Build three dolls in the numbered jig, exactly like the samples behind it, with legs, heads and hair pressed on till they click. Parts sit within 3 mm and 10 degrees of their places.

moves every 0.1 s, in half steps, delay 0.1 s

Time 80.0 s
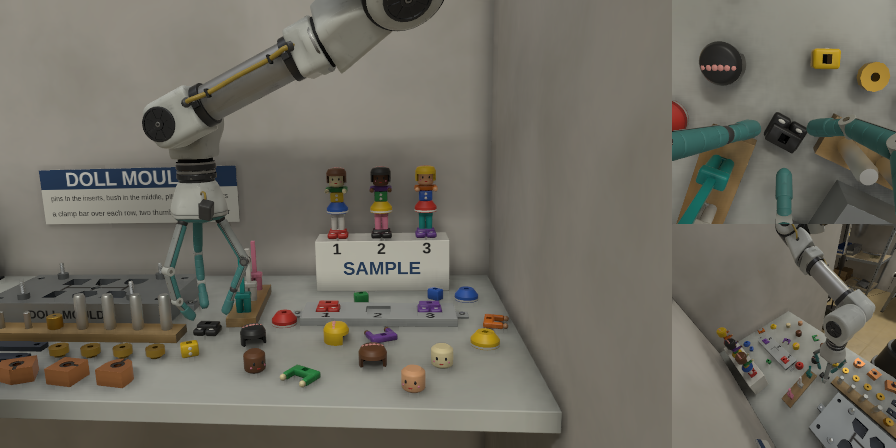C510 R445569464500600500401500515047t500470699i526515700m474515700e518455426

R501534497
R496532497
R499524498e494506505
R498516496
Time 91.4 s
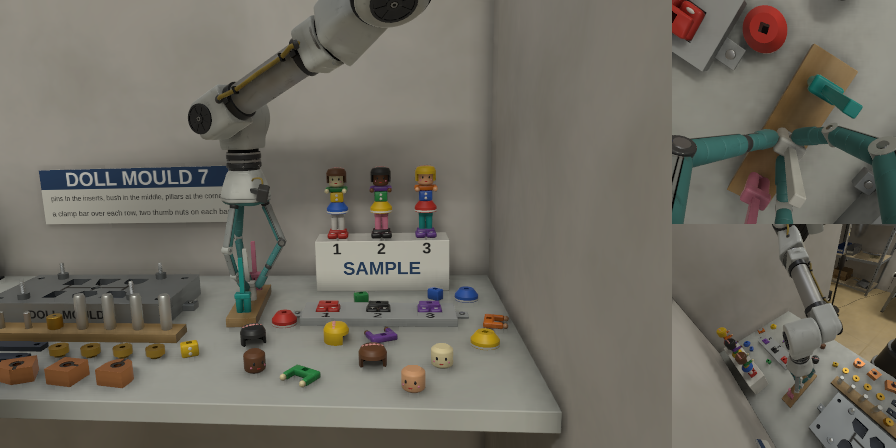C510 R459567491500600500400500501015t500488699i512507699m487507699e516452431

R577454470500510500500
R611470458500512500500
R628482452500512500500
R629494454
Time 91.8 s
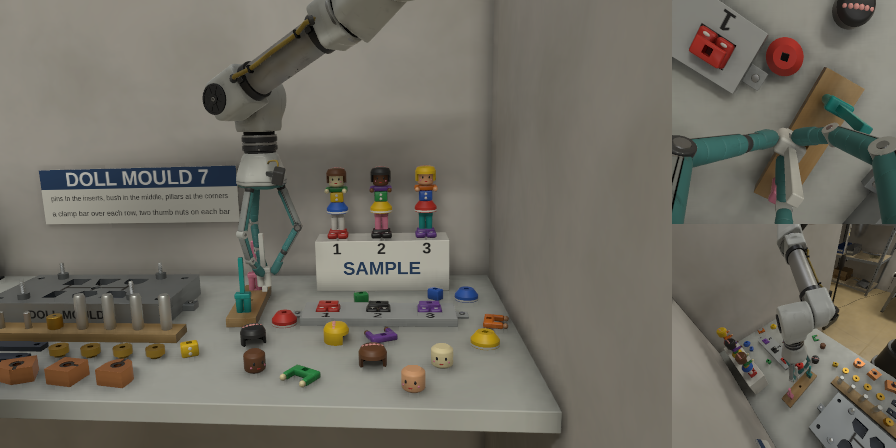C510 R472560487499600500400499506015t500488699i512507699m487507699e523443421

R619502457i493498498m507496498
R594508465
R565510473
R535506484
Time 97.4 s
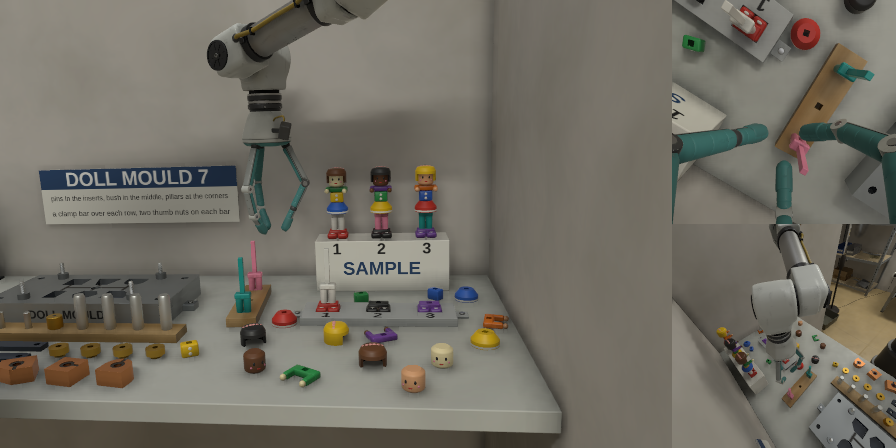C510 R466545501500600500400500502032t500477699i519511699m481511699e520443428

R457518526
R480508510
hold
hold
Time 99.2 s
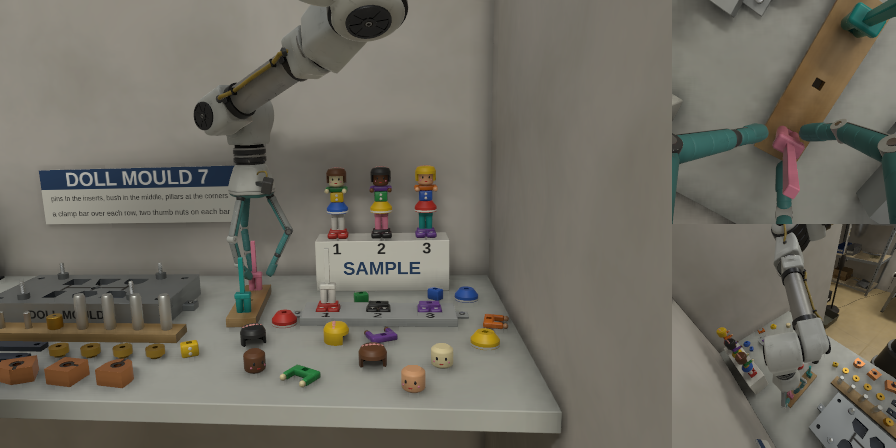C510 R459568507500600500400500502032t500477699i519511699m481511699e508457439

hold
Rt500502500i498499500m502499500
Rt500505500i496498500m504498500
Ri496498500
Rt500505500i496498500m504498500
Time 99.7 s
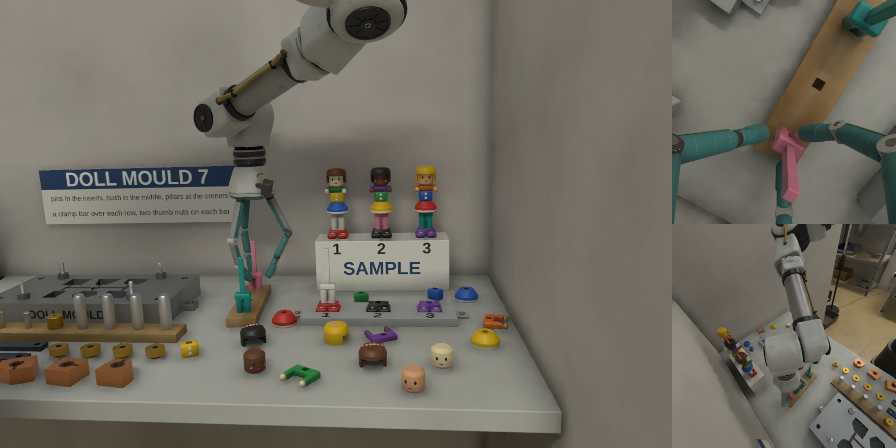C510 R459568507500600500400500502026t500481699i516510699m484510699e508457439

Rt500505500i496498500m504498500
Rt500505500i496497500m504498500
Rt500505500i496497500m504498500
Rt500502499i497498499m503498499
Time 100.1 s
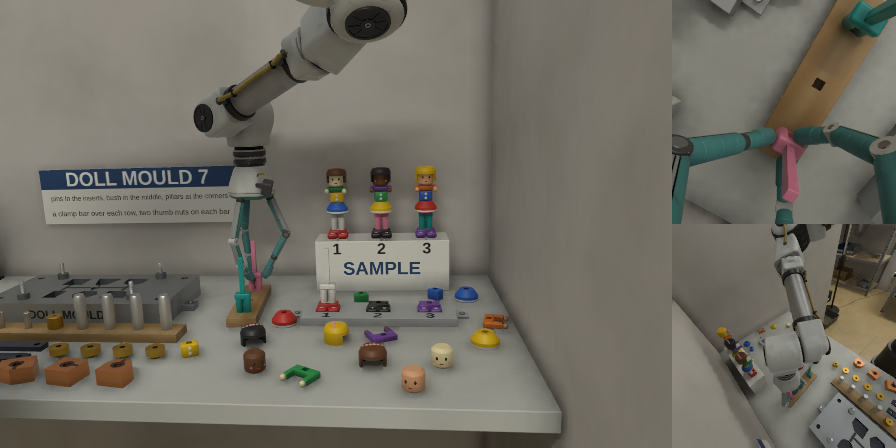C510 R459568507500600500400500502017t500486700i513508700m487508700e508457439

R498498496t500505498i493496497m507496497
hold
hold
hold
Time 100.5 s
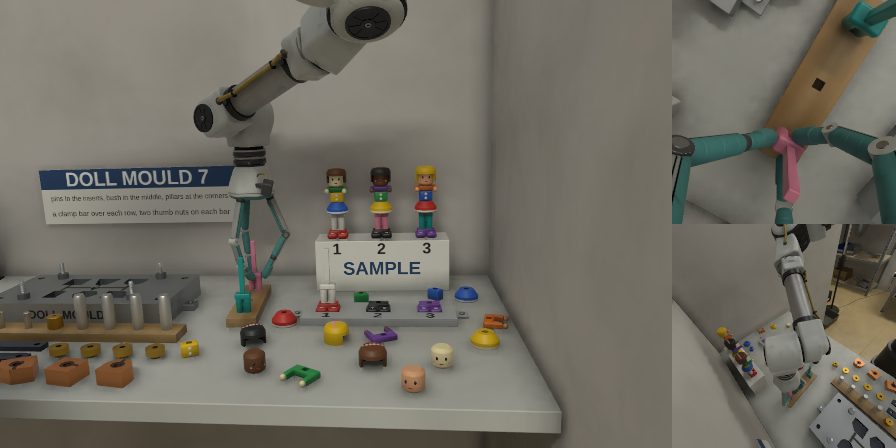C510 R459568506500600500400500502016t500486699i513507699m487507699e508457438

R501476497
R508452494
R535428480500504500500
R566420462500506500500
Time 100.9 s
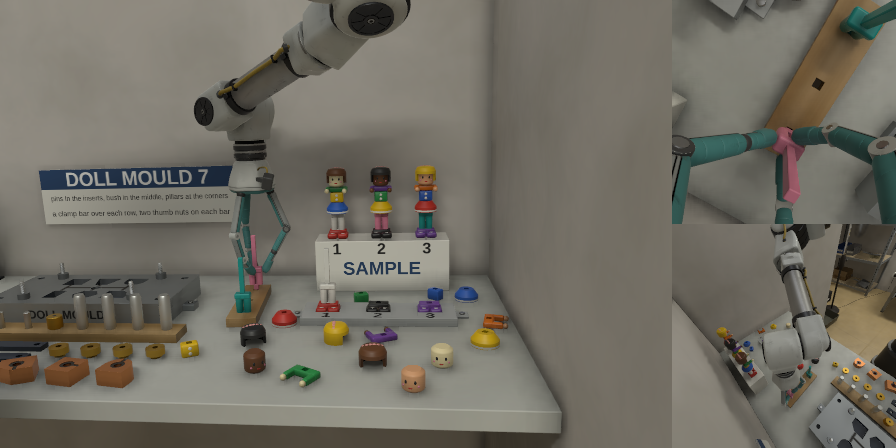C510 R461562506500600500400500503016t500486699i513507699m487507699e511454437

R596418446500508500500
R614424437500508500500
R624434431500508500500
R628442430500508500500
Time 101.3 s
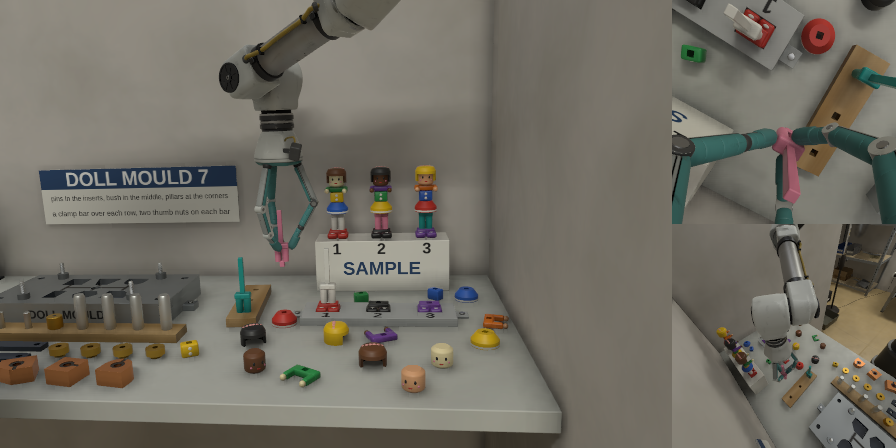C510 R476551498500600500400500507016t500486699i513507699m487507699e520445427

R632454428
R633466427
R633488427
R626514431497500499500
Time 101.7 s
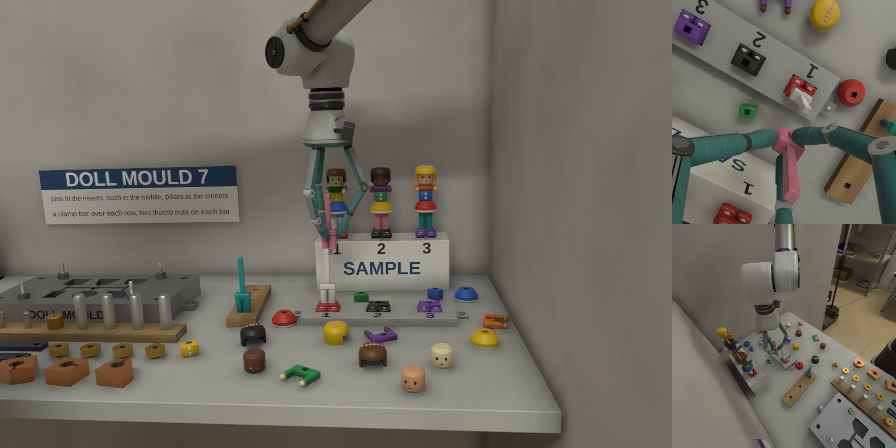C510 R501544485500600500400500510016t500486699i513507699m487507699e530428408

R600552444
R568584461
R534590478
R513576491i493498498
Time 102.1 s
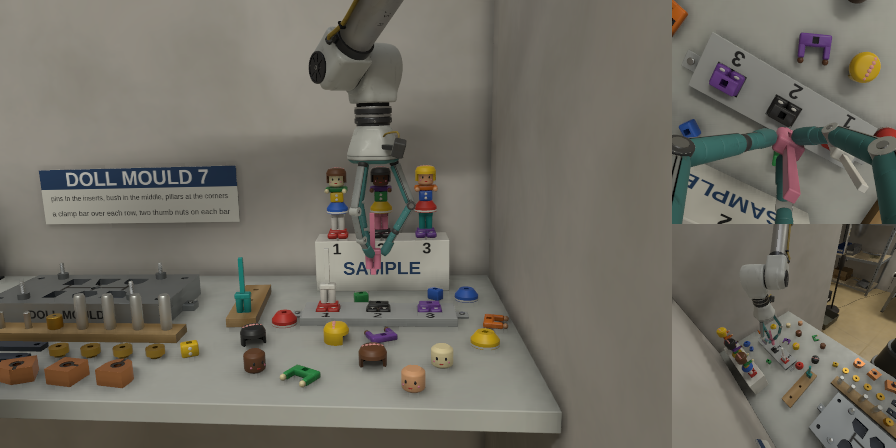C510 R515553477500600499400500510016t500486699i513507699m487507699e531425404

R502546495
hold
hold
hold
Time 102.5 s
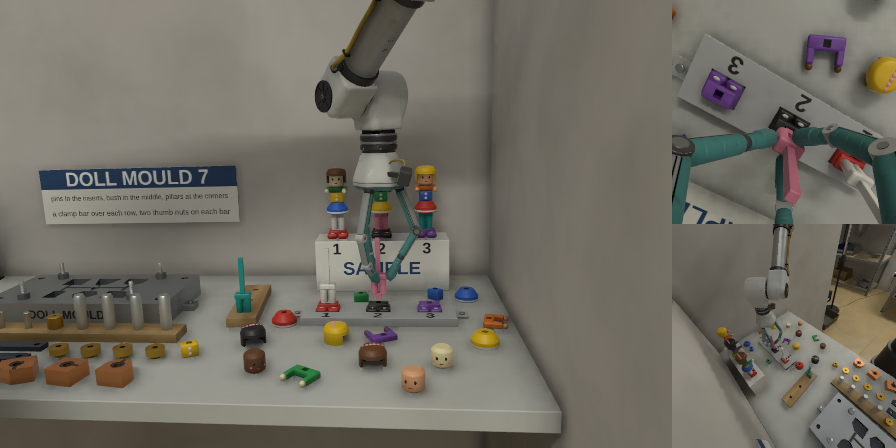C510 R516562477500600499400500510016t500487699i512508699m487507699e530429407

hold
R497500499501500502500
R498506501
R498510501
R497514499
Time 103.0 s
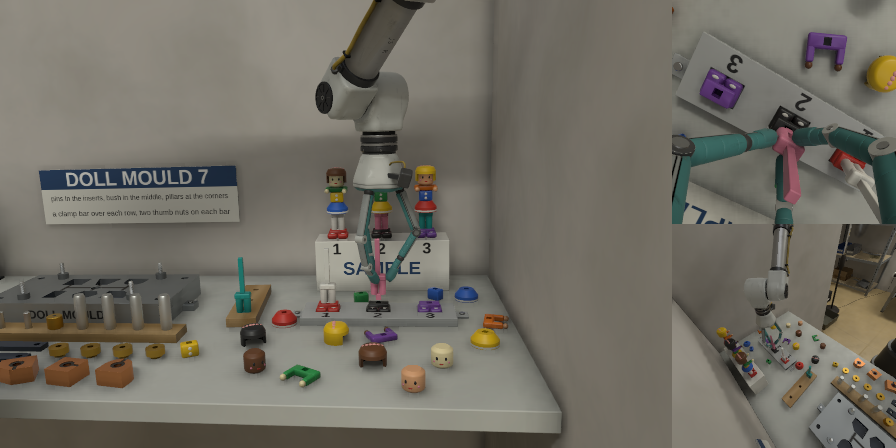C510 R516562477499600499400499510016t500487699i512508699m487507699e530430408

R497514499
R496514497
hold
R498504496t500504499i494496498m507498498
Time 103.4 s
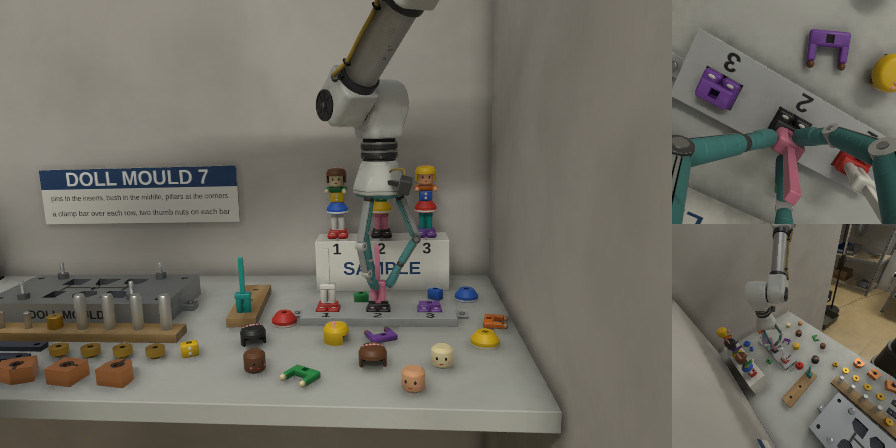C510 R516566477499600499400499510016t500487699i512508699m487507699e529432409

hold
hold
hold
R498500496t500508497i487494495m513494495
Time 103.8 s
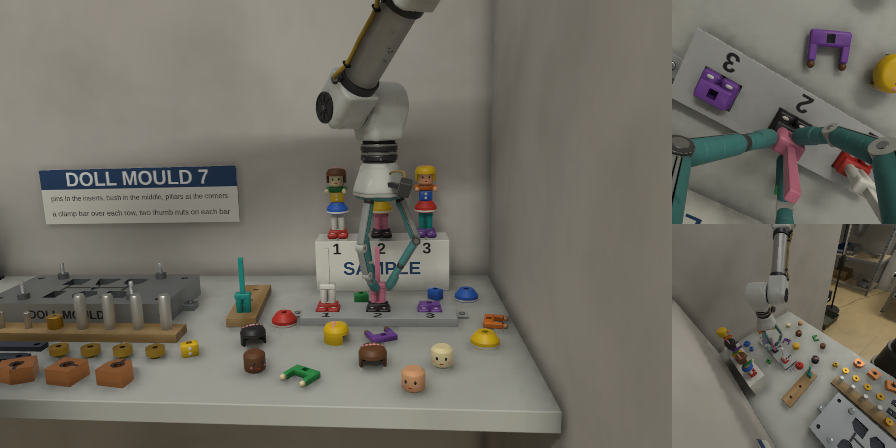C510 R516566477499600499400499510016t500487699i513507699m488508699e529432409

R498502496t500515494i479489491m520489491
R498506496t500517493i476487489m524487489
R499508498t500516494
R496512497i476488489
R496516497
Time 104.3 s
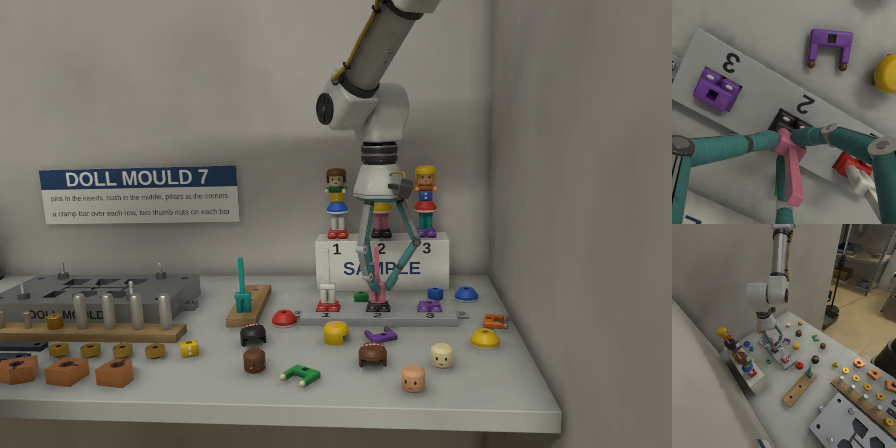C510 R516566477499600500400499510013t500489698i512507698m489507698e529432409

R496516497t500515495
R496516497
R496516497
Rt500516494i478487491m522487491
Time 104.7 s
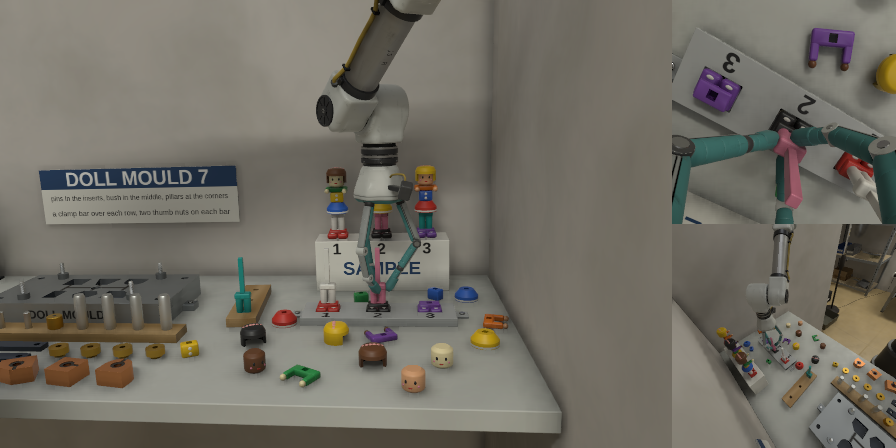C510 R516567477500600500400500510012t500489698i512507698m489507698e529433410

R496510497
R496504497
R496500497
R496498497t500512496i483491494m517490494
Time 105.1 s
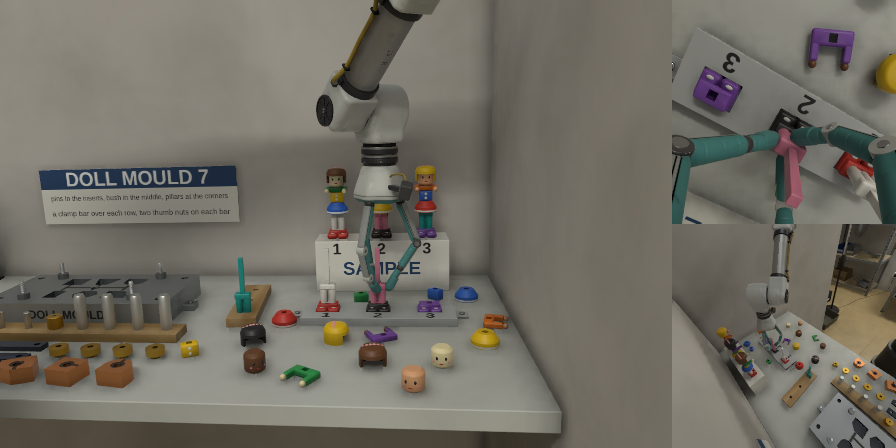C510 R516567477499600500400499510012t500489698i512506698m489507698e529433409

Rt500504499i494497498m506497498
Rt500499500i501500500m500500499
Rt500499500i501500500m499500500
Rt500499500i501500500m499501500
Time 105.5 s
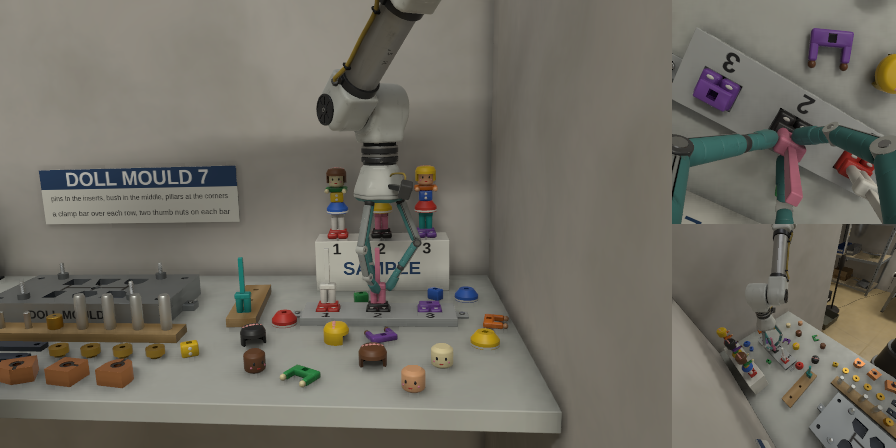C510 R516567477499600499400499510017t500487698i514507699m487508698e529432409

Rt500498500i501501500m499501500
Rt500494500i505503500m495503500
Rt500492501i506504501m494503501
Rt500493501m495503501
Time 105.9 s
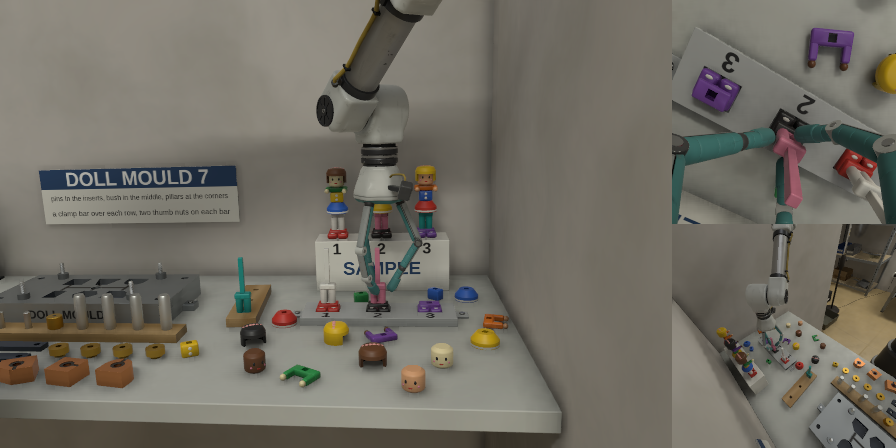C510 R516567477499600499400499510027t500481698i518510699m483510698e529433409

R498496496
Ri501501500
Rm499500501
Rt500499501
Rm499500500
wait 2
R498468496t500501500i499500500m501500500
R498434496
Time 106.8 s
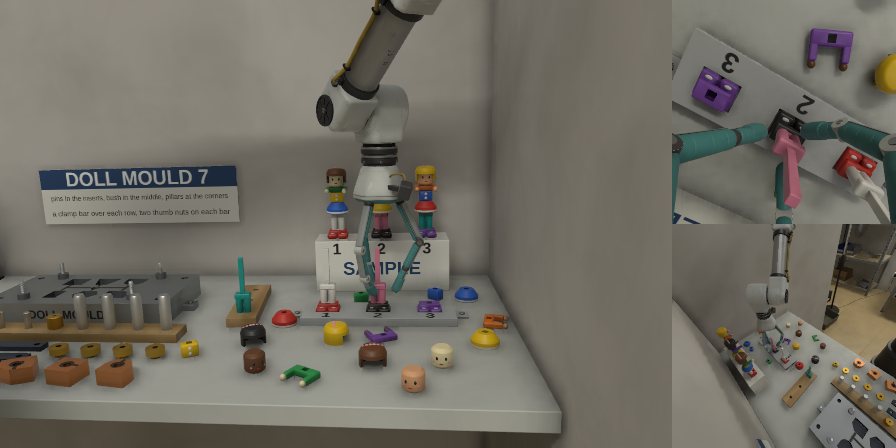C510 R516567477499600499400499510035t500476700i521511699m479512699e529432409

R497390499
R490366498501498502500
R454372499500496500500
R412400496500492500500e506478477
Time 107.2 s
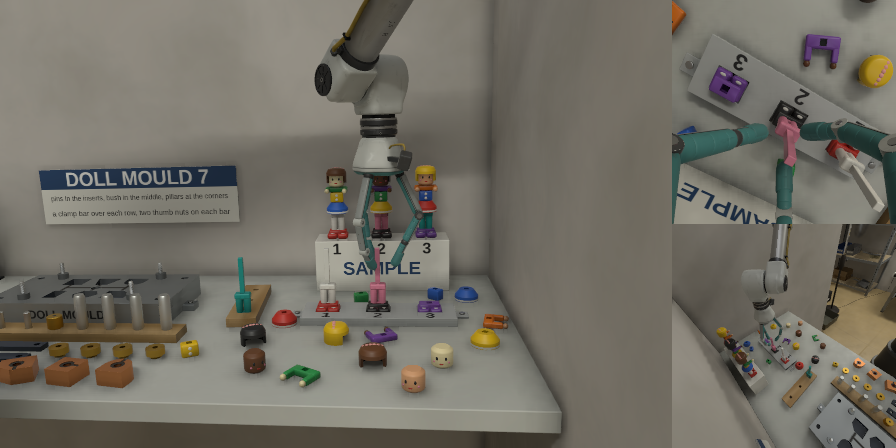C510 R515550478499600500400499509033t500477700i520511699m480512699e531422402

R367446494500488500500
R344480495500488500500
R331506495500490500500
R329518496500494500500
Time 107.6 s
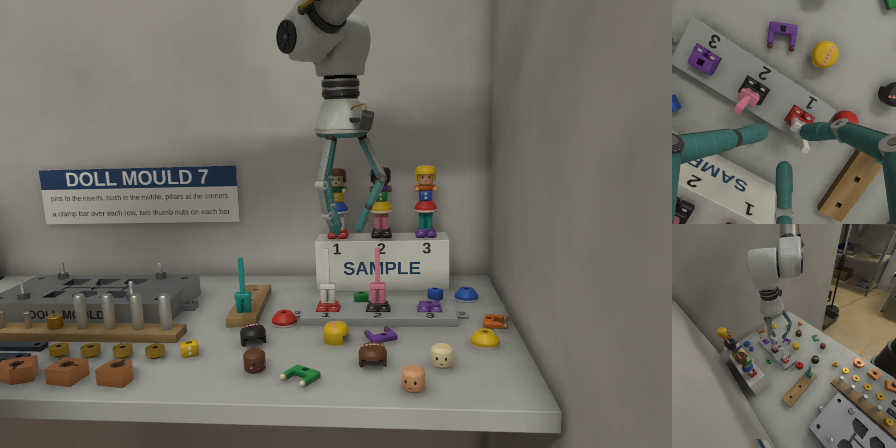C510 R494540477500600500400500503033t500477700i520511699m480512699e531426405

R334524496500496500500
R345528496e469570575
R375528497
R409524498
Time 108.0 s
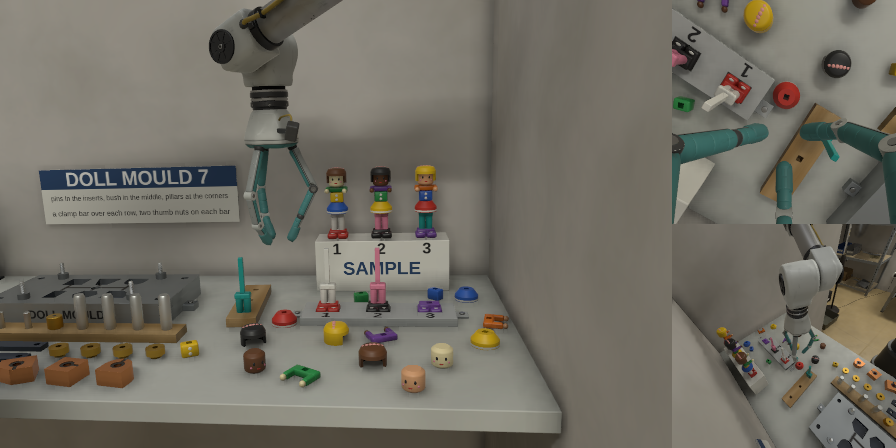C510 R467545477500600500400500501033t500477700i520511699m480512699e526438418

R448516495
hold
hold
hold
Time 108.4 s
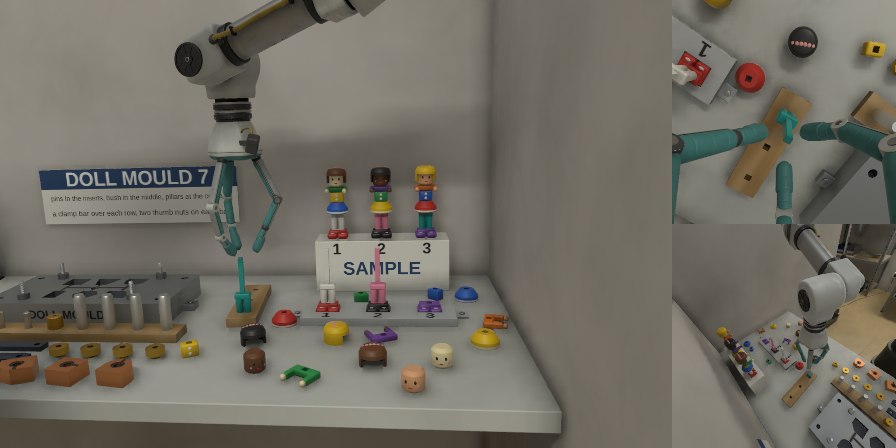C510 R458548477500600500400500501033t500477700i520511699m480512699e524442421

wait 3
R499498498
hold
hold
R499518498
R499538498502502499500
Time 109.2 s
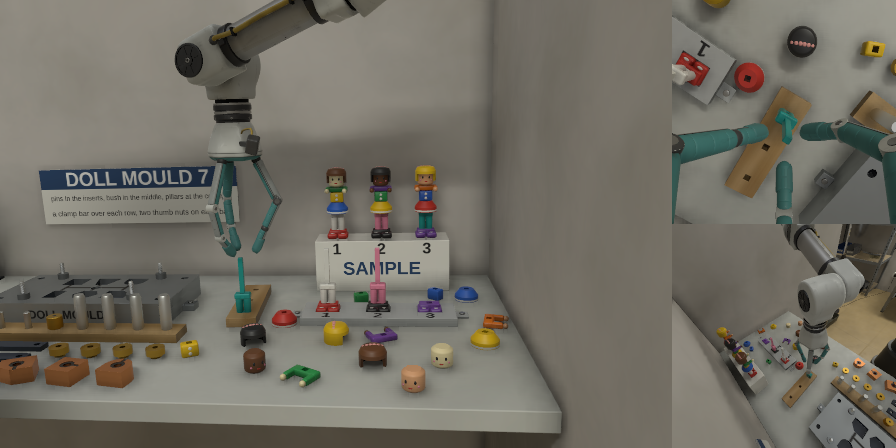C510 R459548477500600500400500501033t500477700i520511699m480512699e524442421

R499560498
R499570498
R499572498
R499566498500500500500
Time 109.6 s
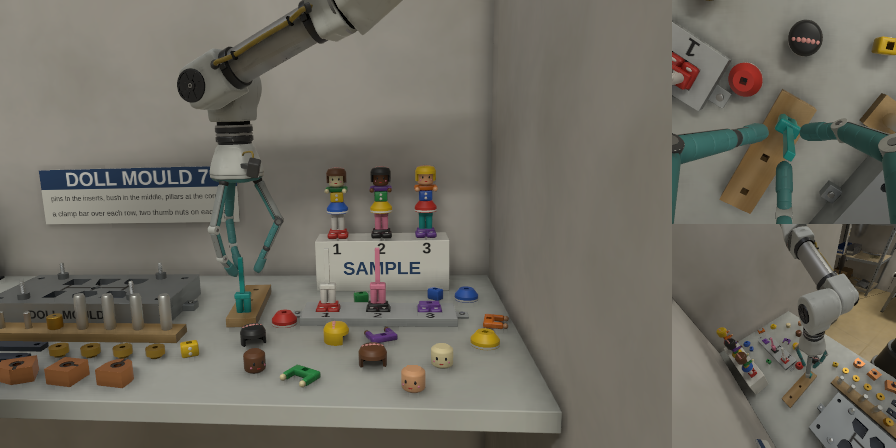C510 R459560477500600500400500502033t500477700i520511699m480512699e521447423

R501550497
R499536498
R498520496
R498512496
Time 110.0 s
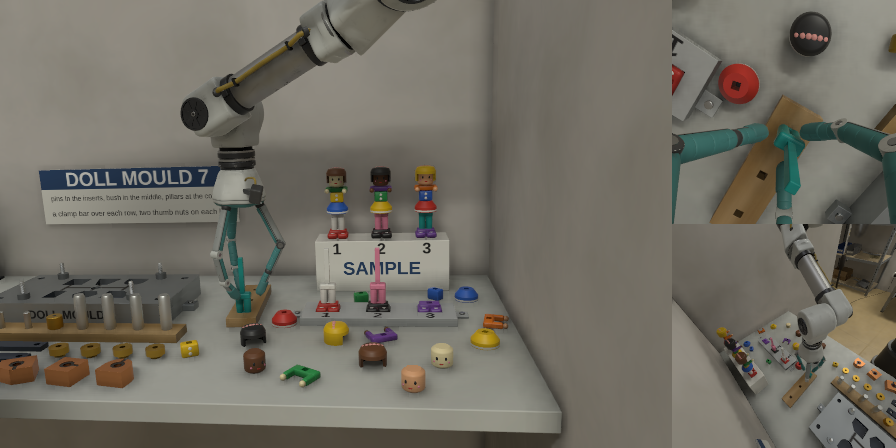C510 R459567477500600500400500502033t500477700i520511699m480512699e520450424

hold
hold
hold
Rt500504500i498499500m502499500
Rt500506500i496498500m504497500
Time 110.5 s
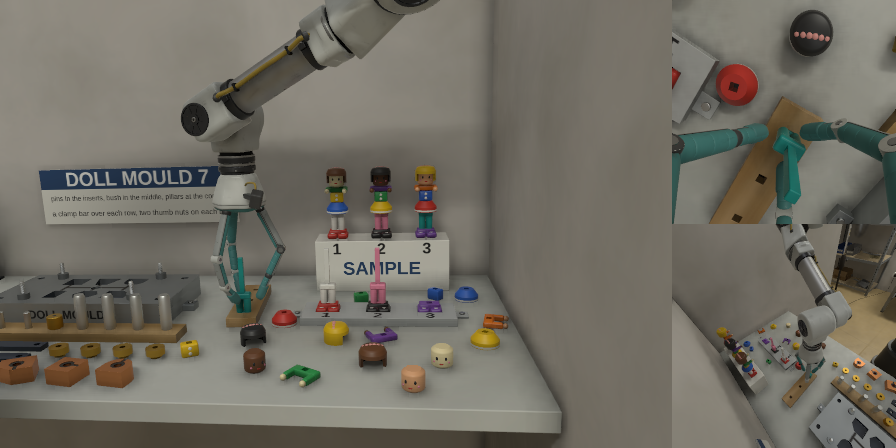C510 R459568477500600500400500502033t500477700i520511699m480512699e520451424

Rt500506500i496498500
Rt500506500i496498500m504497500
Rt500506500i496498500m504498500
Rt500506499i496498500m504498500
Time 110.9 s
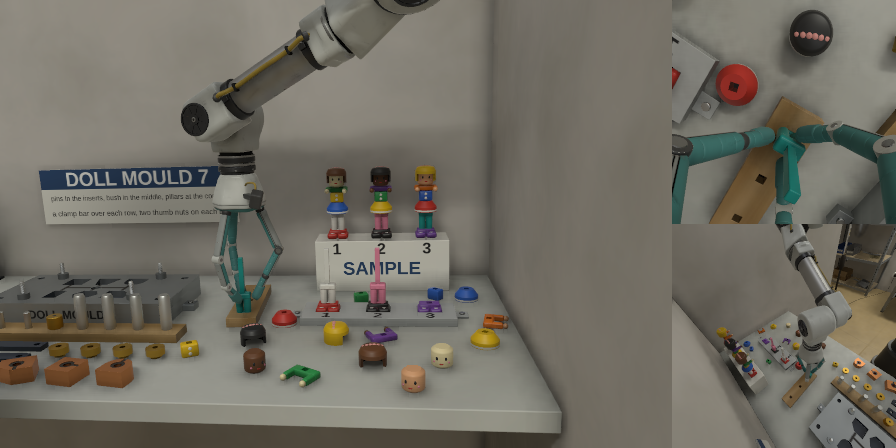C510 R459568477500600500400500502020t500486700i515509699m485508699e520451424

Rt500506499i496497500m504498500
Rt500502500i499499500m501500500
Rt500505498i494496497m506496497
Rt500506498i492496497m507495497
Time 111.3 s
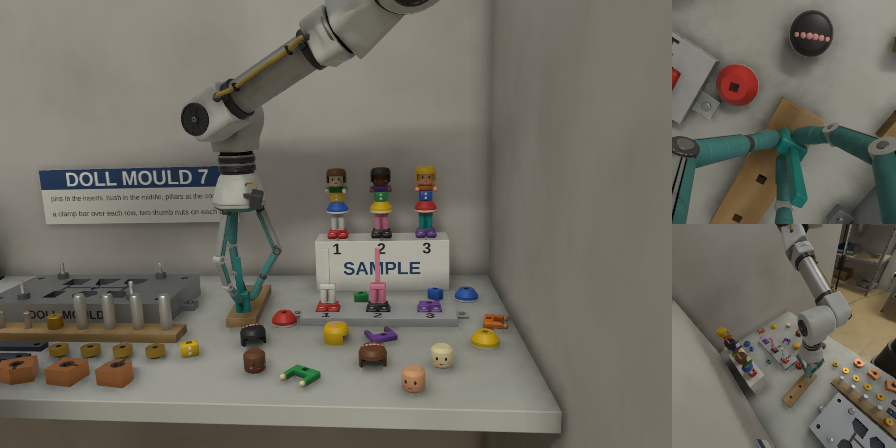C510 R459568477500600500400500502016t500489700i514508700m487508700e520451424

Rt500507497i492495497m508495497
Rt500506498
hold
hold
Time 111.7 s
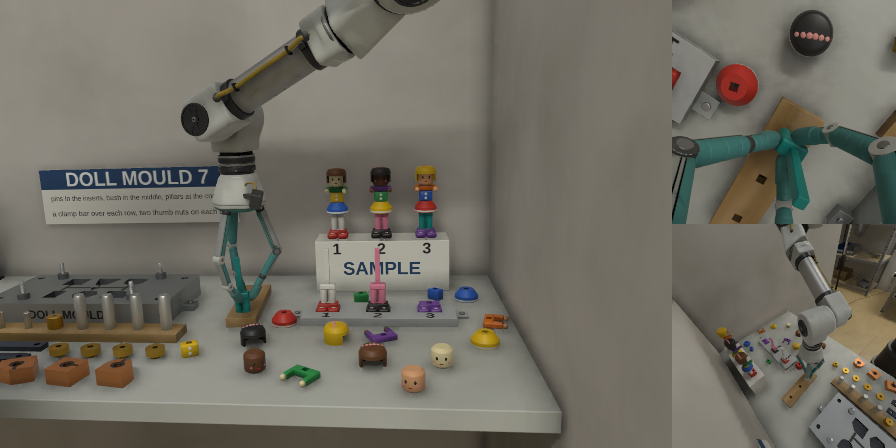C510 R459568477500600500400500502014t500490699i513508699m488507699e520451424

R499474498
R501448497
R512410498500502500500
R532386497499504498500
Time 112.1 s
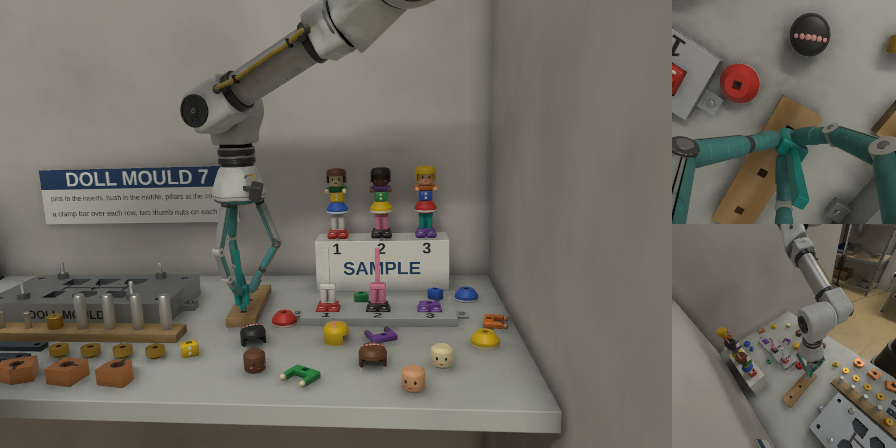C510 R459563477500600500400500502014t500490699i513508699m488507699e521449424

R562376497499506498500
R590382496500508500500
R619402495500508500500
R637424495500508500500i492496498
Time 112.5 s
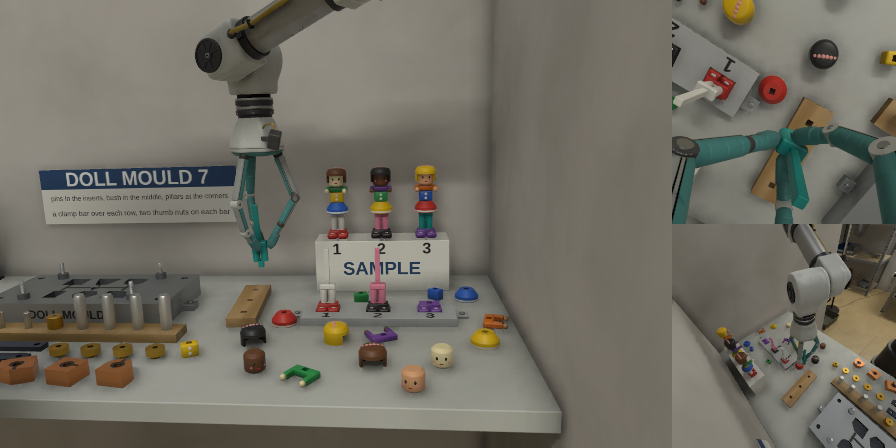C510 R470544477500600500400500506014t500490699i513508699m488507699e526437416

R649446493
R655464495500506500500
R657478495
R659490495e508466453
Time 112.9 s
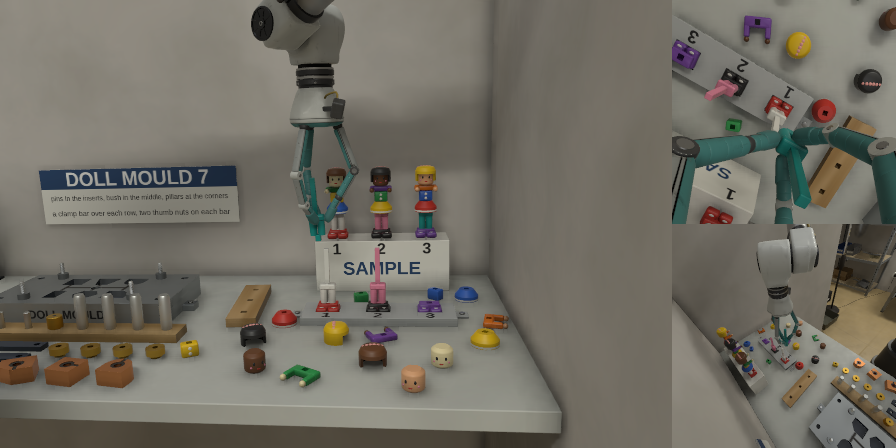C510 R499535476500600500400500510013t500490699i513508700m488507699e532420400

R659502495
R656516494499500498500
R650536495
R634558494t500505499i492496497m508497498
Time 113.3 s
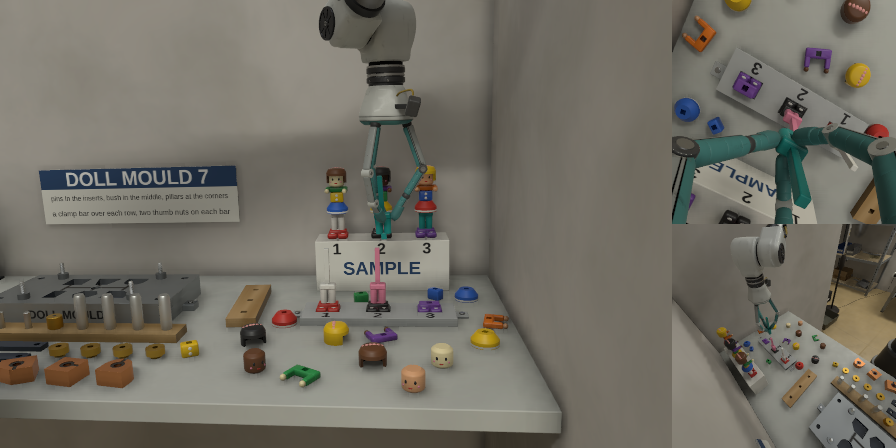C510 R522537476500600500400500510013t500490699i513508700m488507699e532418396

R592590495
R547614496
R513612498
R501590497
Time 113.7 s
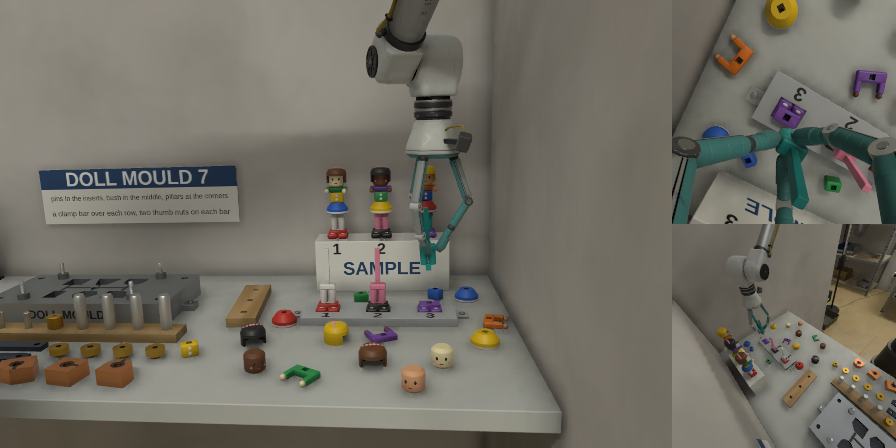C510 R537552475500600499400500510014t500490700i513508700m488508700e532422400

R498552496
R498522496
hold
hold
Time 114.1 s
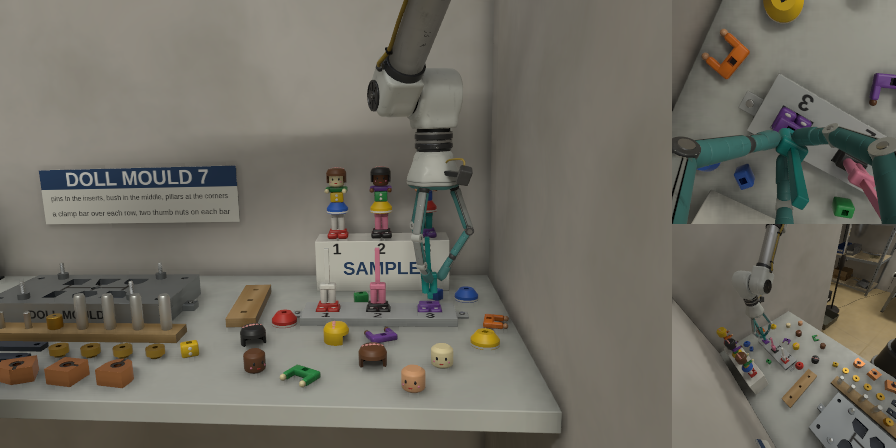C510 R538562475500600500400500510014t500490700i513508700m488508700e531427405

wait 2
R496496497
hold
Ri491496497m509496497
R496496497
hold
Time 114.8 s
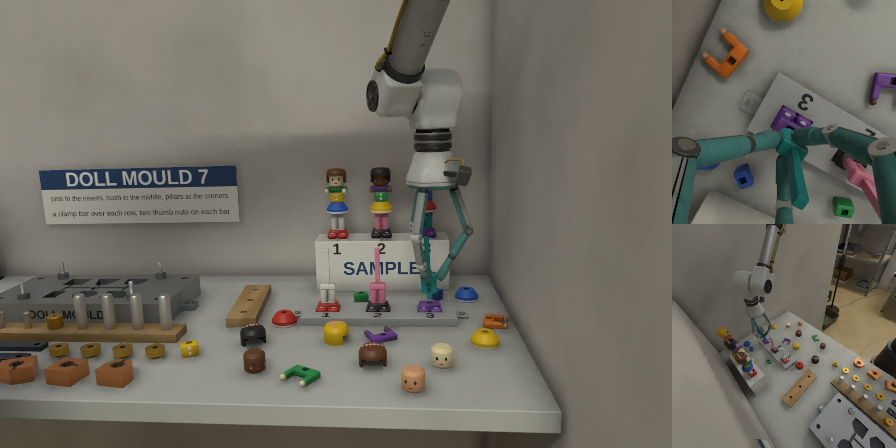C510 R537562475500600500400500510014t500490700i512508700m488508700e531427405

hold
R500502496503500505500
R504506494503500510500
R504510494503500510500
R503512496
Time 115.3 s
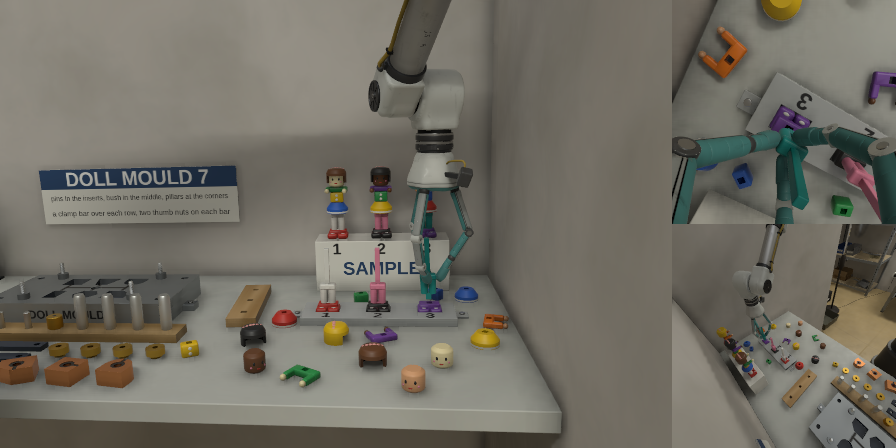C510 R537563475497600501401497510014t500490700i512508700m488508700e531427405

R499514498
R496514497
hold
hold
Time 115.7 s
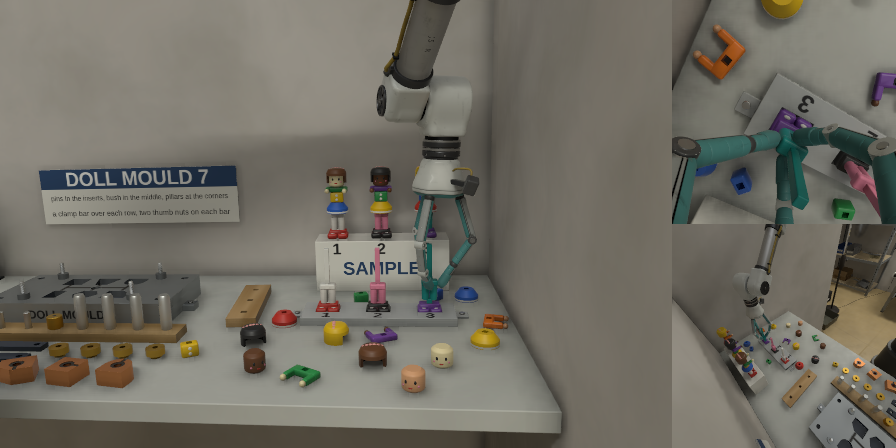C510 R538565475495600501401495510014t500490700i512508700m488508700e530429407

hold
hold
R499498498t500509497i485492494m515492494
R499502498t500515494i478488490m523488490
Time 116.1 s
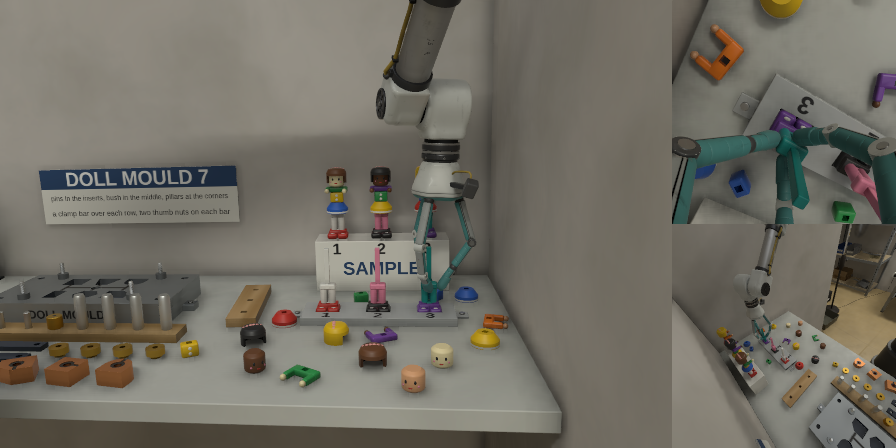C510 R538566475495600501401495510013t500490699i512508700m488507699e530429407

R499504498t500518493i474486488m526486488
R496508497
R496510497t500516494
R496514497
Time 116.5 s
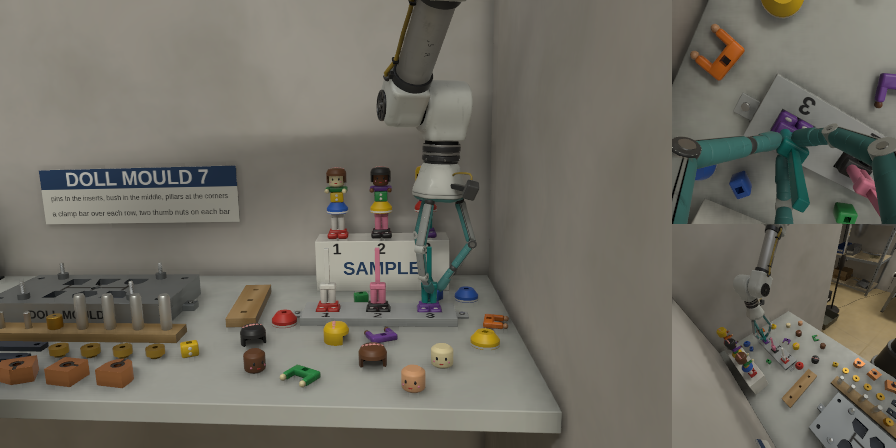C510 R538567475496600501401495510011t500492699i512507699m489506699e530430407

R496516497m526488489
R496516497
R496516497500500500500
R496514497
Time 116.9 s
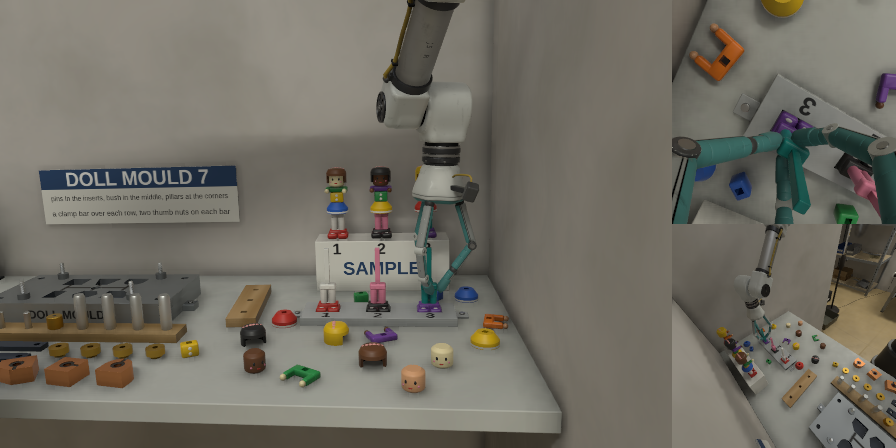C510 R538567475496600502401496510010t500492698i512507699m489507699e530430408

R496510497t500517493i477486490m523486490
R496504497
R496500497
R496496497t500513495i482489493m518490493
Rt500505498i494496498m506497498
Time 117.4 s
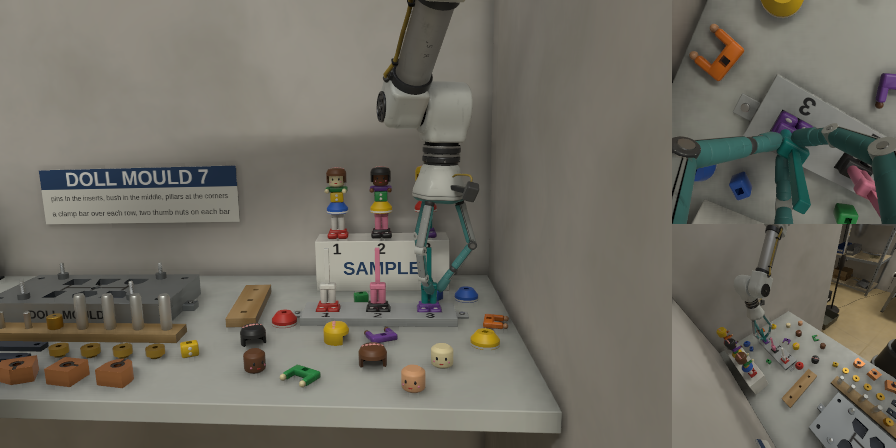C510 R538567475495600502401495510010t500492698i512507699m489506699e530430407

Rt500499500i500501500m500501500
Ri501501500m499501500
Rt500499500i501501500m499501500
Rt500498500i501501500m499501500
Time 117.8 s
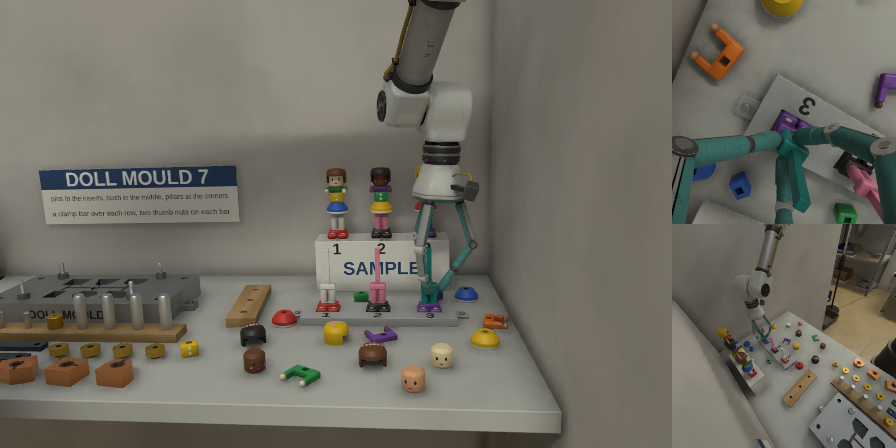C510 R538567475495600501401495510016t500490698i514509699m486508699e530430407

Rt500492500i505502500m496502500
Rt500491501i506503500m495503500
Rt500493501i504501500
Ri500499500m499501500
Rt500498500i499499500
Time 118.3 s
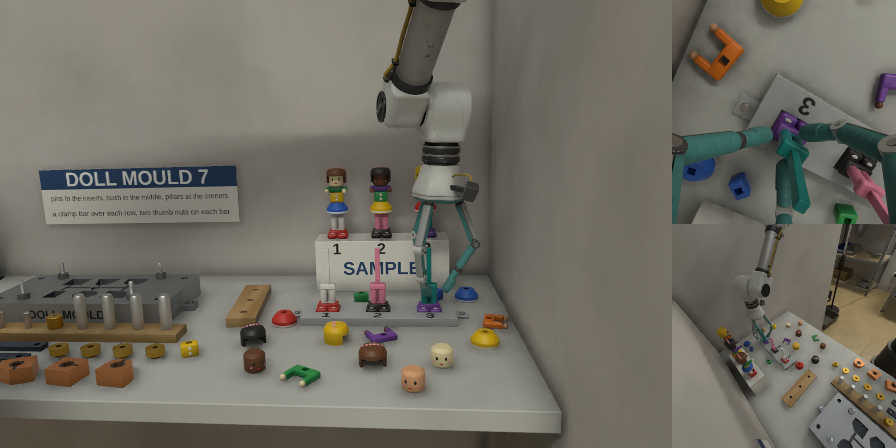C510 R538567475495600501401495510029t500480699i519511699m481511699e530430407

hold
hold
R496472497t500494500i505503500m495503500
R496446497t500489500i509506500m491505500
R498406496500506500500
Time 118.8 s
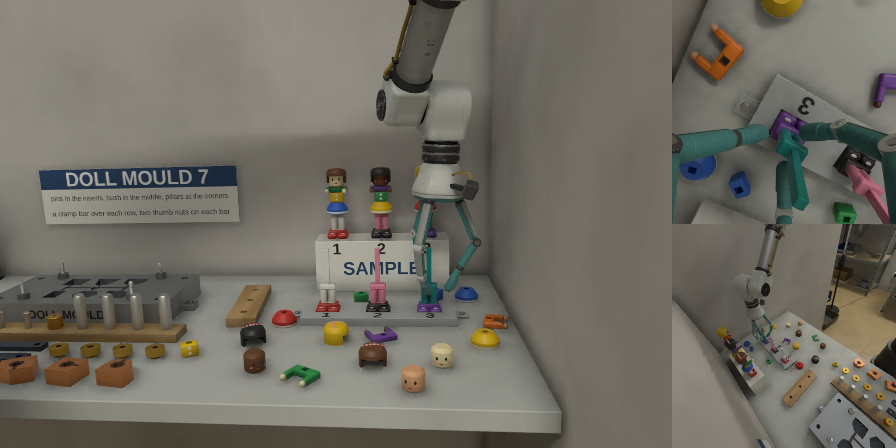C510 R538564475496600501401495510041t500473699i523513699m477513699e531428406

R499384494500516500500
R503378485497544499500e509448444
R509392469496570497500
R516424452495590498500
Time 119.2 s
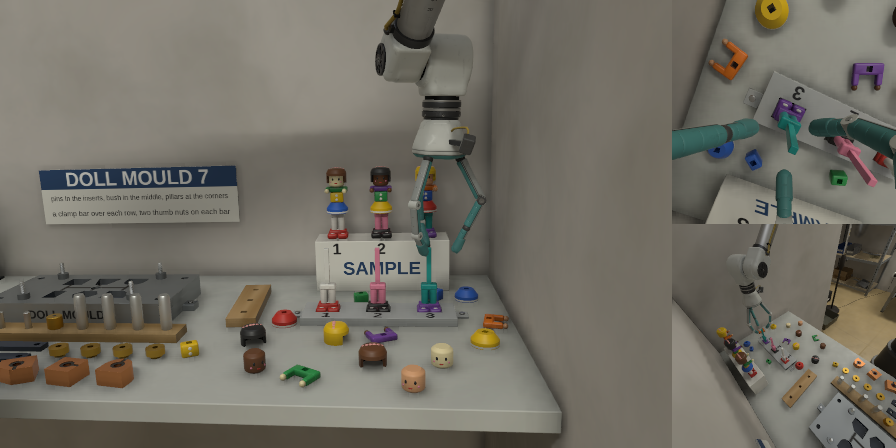C510 R538547474496600502403496524051t500468699i527516699m473516699e532420399

R524460438496596497500
R530500426496600497500
R536532416495596496500
R538564408496572497500
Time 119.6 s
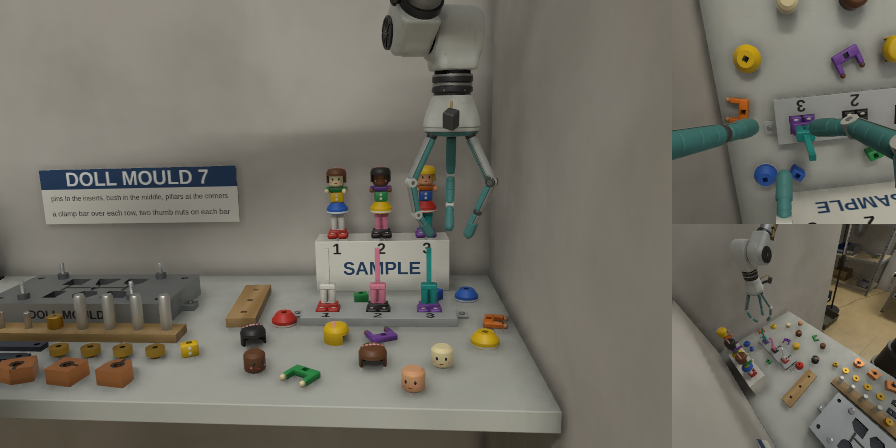C510 R543541464499600501430499572051t500468699i527516699m473516699e532412390

R539588406499544498500
R536606416500520500500
R528612432
R517598455
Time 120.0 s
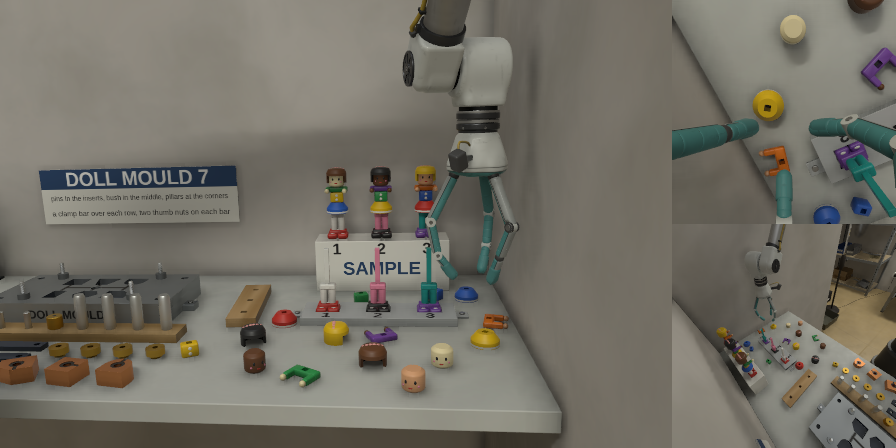C510 R550559448499600500452500588051t500468699i527516699m473516699e532414392

R509576473
R502544486501500497500
hold
hold
